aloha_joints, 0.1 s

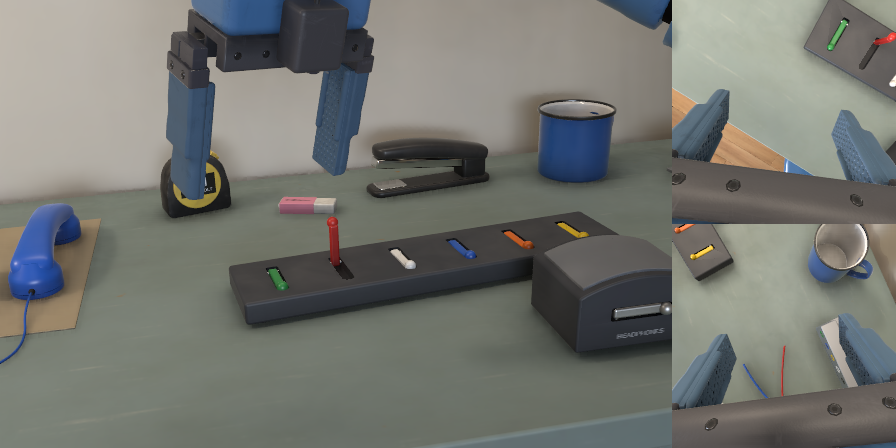R joints -16 12 105 21 -94 125, 530 -8 206, 24 44 -87, 96 -26 13, 94. L joints 50 -4 119 3 -101 154, 326 491 159, 19 16 -97, 40 -91 -7, 94. Torso joints 755. Camera -168 531 309, 92 -16 -37, -19 -98 -4
[0.869, -0.072, 2.081, 0.046, -1.760, 2.694, 1.00, -0.272, 0.207, 1.827, 0.364, -1.646, 2.177, 1.00, 0.755]

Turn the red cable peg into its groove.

[0.868, -0.072, 2.080, 0.046, -1.759, 2.694, 0.57, -0.272, 0.207, 1.825, 0.364, -1.646, 2.177, 1.00, 0.755]
